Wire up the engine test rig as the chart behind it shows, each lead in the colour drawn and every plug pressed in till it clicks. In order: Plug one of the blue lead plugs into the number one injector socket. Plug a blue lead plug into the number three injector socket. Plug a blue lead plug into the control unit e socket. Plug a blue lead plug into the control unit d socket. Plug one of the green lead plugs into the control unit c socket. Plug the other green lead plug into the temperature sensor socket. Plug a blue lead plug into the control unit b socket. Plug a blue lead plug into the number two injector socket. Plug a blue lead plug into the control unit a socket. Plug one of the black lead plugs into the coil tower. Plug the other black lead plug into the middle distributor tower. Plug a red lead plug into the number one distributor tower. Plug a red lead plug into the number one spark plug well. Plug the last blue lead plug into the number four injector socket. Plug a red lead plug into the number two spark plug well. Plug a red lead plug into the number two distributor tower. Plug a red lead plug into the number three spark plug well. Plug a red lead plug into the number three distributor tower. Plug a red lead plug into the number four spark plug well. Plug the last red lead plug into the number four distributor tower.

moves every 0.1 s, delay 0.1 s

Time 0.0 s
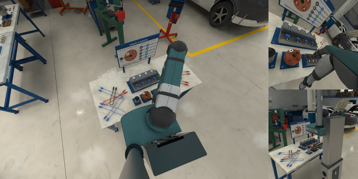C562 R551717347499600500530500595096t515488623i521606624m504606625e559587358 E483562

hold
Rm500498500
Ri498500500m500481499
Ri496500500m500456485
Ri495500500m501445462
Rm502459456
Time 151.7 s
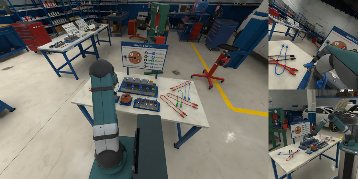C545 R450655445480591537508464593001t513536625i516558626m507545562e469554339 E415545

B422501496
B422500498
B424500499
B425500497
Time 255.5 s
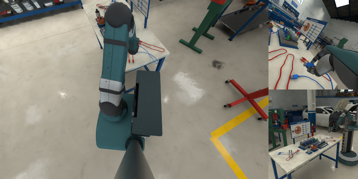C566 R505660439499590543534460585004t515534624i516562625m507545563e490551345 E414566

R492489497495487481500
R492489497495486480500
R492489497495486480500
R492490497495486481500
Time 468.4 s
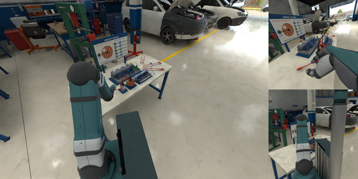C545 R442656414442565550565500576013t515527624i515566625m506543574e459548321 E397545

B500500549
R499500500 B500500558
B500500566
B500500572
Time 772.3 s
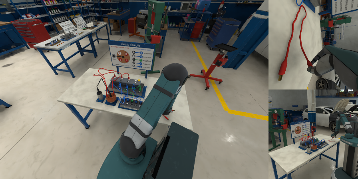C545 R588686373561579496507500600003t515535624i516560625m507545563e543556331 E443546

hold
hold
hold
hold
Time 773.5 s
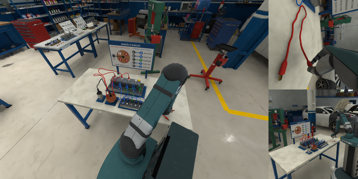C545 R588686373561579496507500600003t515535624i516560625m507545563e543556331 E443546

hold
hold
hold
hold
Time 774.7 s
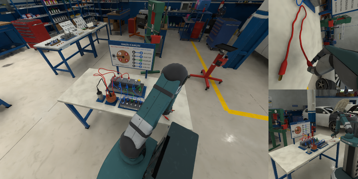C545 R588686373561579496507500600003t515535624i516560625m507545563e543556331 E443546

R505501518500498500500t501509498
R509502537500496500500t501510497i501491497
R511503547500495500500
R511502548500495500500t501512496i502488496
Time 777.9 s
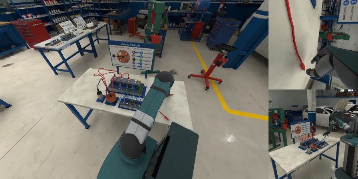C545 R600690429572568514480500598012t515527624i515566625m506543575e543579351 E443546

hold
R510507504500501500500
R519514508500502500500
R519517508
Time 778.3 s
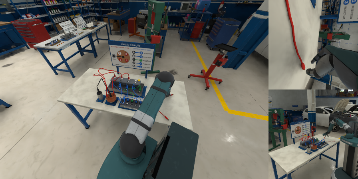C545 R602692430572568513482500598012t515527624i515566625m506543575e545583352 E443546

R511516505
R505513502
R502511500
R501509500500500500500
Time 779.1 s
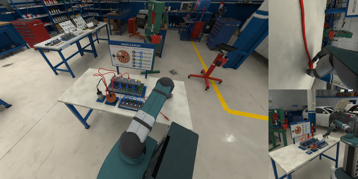C545 R607701431572568512483500599012t515527624i515566625m506543575e547591354 E443546

hold
Rt501506500i500497500
R500501500
Ri500496500
Rt500505500i500496500
Rt500505500i500496500
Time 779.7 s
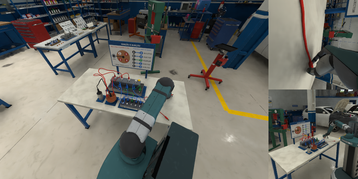C545 R607701431572568512483500599007t515532625i515564625m506543574e547591354 E443546

Rt501505500i501495500
Rt501501499i500498499
Rt501507498i501493498m500500498
Rt501513496i502487496m500500497
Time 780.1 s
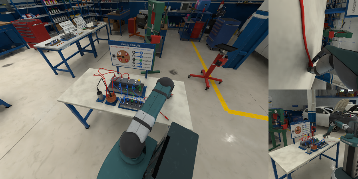C545 R607701432572568512483500599004t515534625i515562626m506543574e547591354 E443546

Rt502516495i503484495m500500497
Rm500500497
Rt502515494i503484494m500500497
R500501499t502515495m500500497
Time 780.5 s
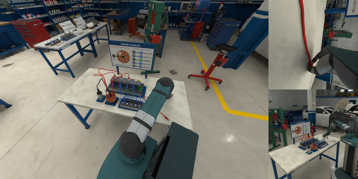C545 R607701432572568513483500599001t515536624i516561626m506544571e547591354 E443546

Rm500500497
R500501499500500500500
Rm500500497
hold
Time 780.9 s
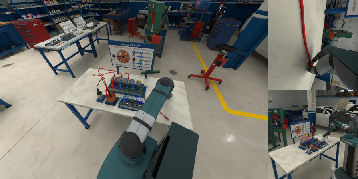C545 R607701431572568513483500599001t515536624i516561625m506544568e547591354 E443546

Rm500500497
hold
hold
R500502500t501512496i501488496m500501498
R500503500t501509497i501491497
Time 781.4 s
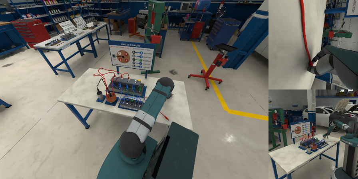C545 R607701431572568513483500599001t515536624i516561625m506544564e547591354 E443546

Rt501507498i501493498
Rt501506499i501494499m500500501
Rt501505499i501495499m500500502
Rt501504499i501496499m500500503
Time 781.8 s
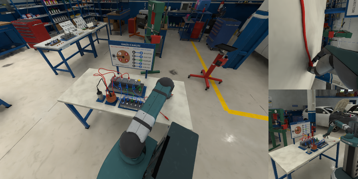C545 R607701432573568513483500599003t515535624i515561625m506545563e547591354 E443546

Rt501506498i501495499m500499504
Rt502511496i502490497
Rt502517494i502485495m500500501
R500501500t502518494i503483494m500501498
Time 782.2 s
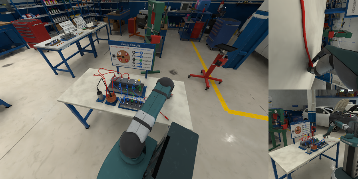C545 R607701432573568513483500599002t515535624i516561625m507544567e547591354 E443546

R500499500m500500497
R500495500m500500497
R500491500t502514495i502486495m500501498
R500483500t501509497i501491497m500501498
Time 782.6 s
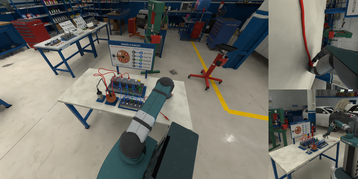C545 R607700431572568512483500599001t515536624i516561625m507544564e547590353 E443546

R500477500t501507498i501492498
R500472500t501508498
R500472500
R500481499
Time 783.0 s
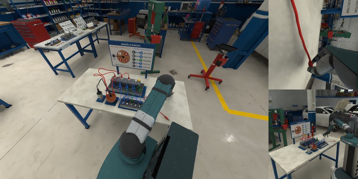C545 R607690431572568513483500599003t515535624i516561626m507545563e545582351 E443546

R501492500
hold
hold
hold
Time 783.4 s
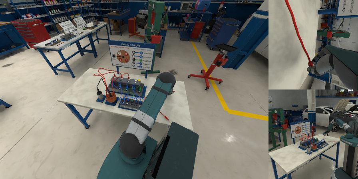C545 R607687431572568513483500599003t515535625i516561626m507545563e545580350 E443546

hold
hold
R493493508504504506500t501510497i501490497
R487487517508507513500t501511496i501489496
R484483522510509516500t501512496i502489496
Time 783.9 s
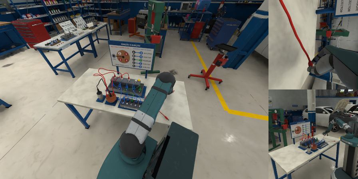C545 R604684435567573513488494599003t515535624i515561626m507545563e543579351 E443546

R485484523510509516500
R484484523510509516500
R484484522510510517500
R484484522509510517500
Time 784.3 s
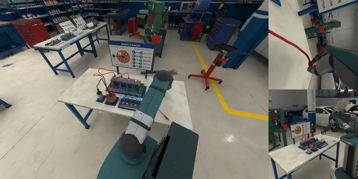C545 R598679443553583516502480598002t515535624i516561625m507545563e541578352 E443546

R485484522509509517500t502513496i502488496
R485485522509509516500t502512497
R484485522509509516500i501489497
R484485522509510517500
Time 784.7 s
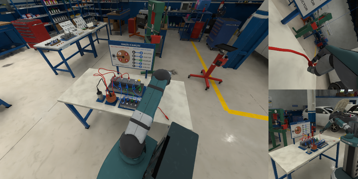C545 R592673452535591521521471593002t515535625i516560625m507545563e538577353 E443546

R485485522508510517500
R485486521508510517500
R484485521508510517500
R482486520508510517500
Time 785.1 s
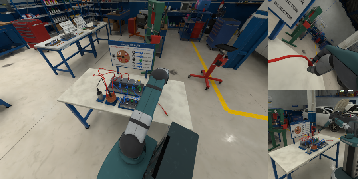C545 R585668461515595528542468585002t515535625i515561626m507545562e536577354 E443546

R478486519508509517500
R470488515508508517500
R463488512508508518500
R457489508507508518500
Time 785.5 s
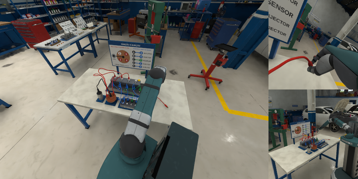C545 R572661469494592539562472574002t515535625i515561626m507545562e530576356 E443546

R454490507507507519500
R452490507506507519500
R452490506505506519500
R452490506505506518500
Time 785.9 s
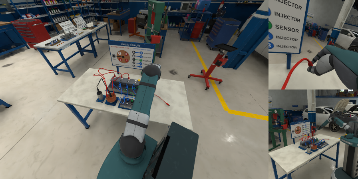C545 R555658472478585548573482566002t514535625i515561626m507545562e525572356 E443546

R451492504505506518500
R451496499503504515500
R451500492502502512500
R452504486501499509500
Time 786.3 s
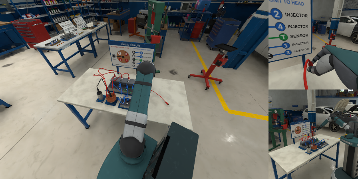C545 R533655472462574555580498559002t514535625i515561626m507545562e516566355 E443546

R454508482501498507500
R458509482501497505500
R463509484500497504500
R470506487500497503500t502513496i502487496
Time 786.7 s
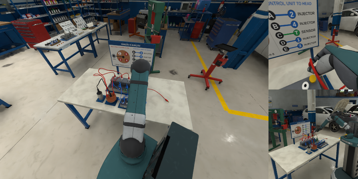C545 R516658465455570555579503562002t514535625i515561626m507545562e510562353 E443546

R478504490500498502500
R488502494
R494501498
hold
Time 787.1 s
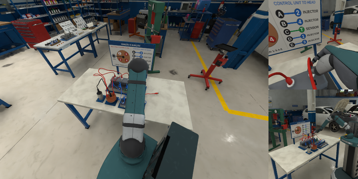C545 R510659462452569554577504563002t514535625i515561626m507545562e507561352 E443546

hold
hold
hold
R500503501496500500500
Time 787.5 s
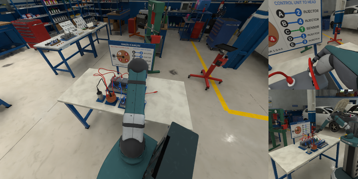C545 R509659462452569554577504563002t514535625i515561626m507545562e507561352 E443546

R500506502492500501500
R499508503490499501500
R499508503490499500500
R500507501493499500500
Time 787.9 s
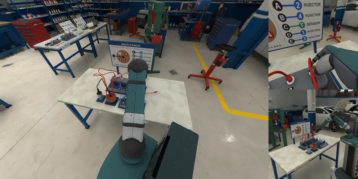C545 R509662463451575545577512563002t514535625i515561626m507545562e507563354 E443546

R501506500
R501506500
R500506500
R500505500
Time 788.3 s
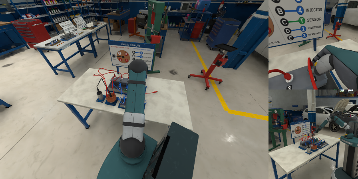C545 R509665463451576543577514563002t514535625i515561626m507545562e507564355 E443546

R500504500
R500504500
R500505499
R500505499
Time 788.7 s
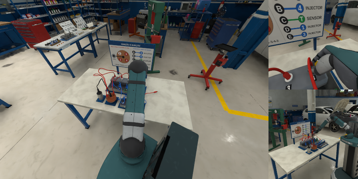C545 R509667463451576543577514563002t514535625i515561626m507545562e508565355 E443546

R501505500
R500504500t502514495i502486495
R500503500t503517494i503484494
Rt502519493i503482493
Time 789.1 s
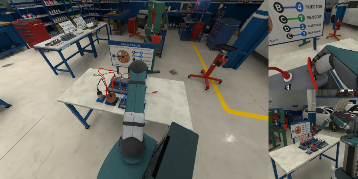C545 R509668463451576543577514563002t514535625i516560625m507545562e508566356 E443546

Rt503522492i504480492
Rt503527488i504475489
R500504500t504532485i505470485
R500505500t504532485i503469485
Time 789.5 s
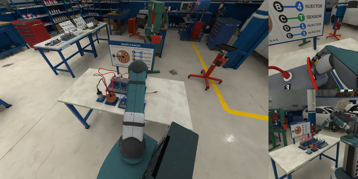C545 R509668463451576543577514563001t514536624i519560626m507545562e508566356 E443546

R500507500t505532485i503469484
R500508499
R500510499
R500511499
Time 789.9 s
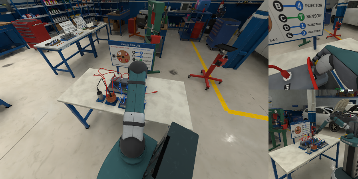C545 R509669463451576543577514563001t514536624i517560625m507545562e508567357 E443546

R500513499
R500513499
R500513499
R500514499
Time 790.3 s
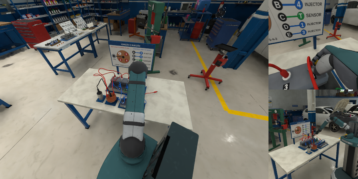C545 R509671464451575544577513563001t515536624i517559625m507545562e508568358 E443546

R500515499
hold
hold
R500507499499500500500t501517494i501484494
R500502499500500500500t499500500i500499500
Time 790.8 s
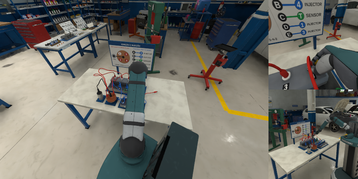C545 R509671464451575544577513563001t516536625i517559625m507545562e508568358 E443546

R500501499t500498500i500502500
Rt501496500i501504500
Rt501491500i500506500m500499503
R500499500t500492500i499507500m500499507
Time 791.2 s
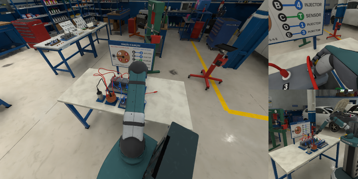C545 R509671462451575544577513563007t516533625i517563625m507545563e508567357 E443546

R502494499t499495500i498504500m500499509
R503489497t499499500i498500500
R504487496500501500500m500500505
R504485495
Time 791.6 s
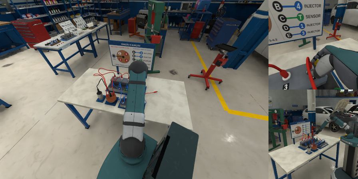C545 R510668462452575545577512563014t515526625i515568626m507543572e508565355 E443546

R506476494500501500500
R509467493500500499500
R514469492499498495500
R519478492499494490500
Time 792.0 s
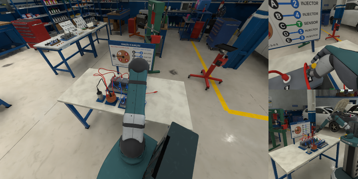C545 R512659460453576545578512562014t515526625i515567626m507543574e508559351 E443546

R522489493499491486500
R523496493499490485500
R524498493498490485500
R523498493498490485500
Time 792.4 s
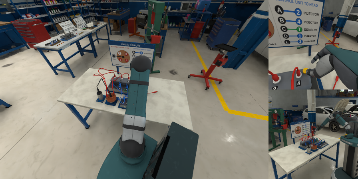C545 R521654456462584540572500570014t515526625i515567626m507543574e511555346 E443546

R523498493498490484500
R522500493498490484500
R519501493498490485500
R515503494497489485500
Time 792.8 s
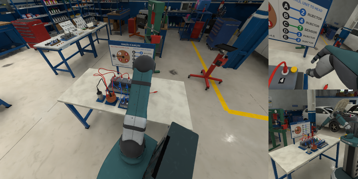C545 R531653453476591533560487579014t515526625i515567626m507543574e514554345 E443546

R511505495497489485500
R510507495497489486500
R509508495497489486500
R509508494497489485500
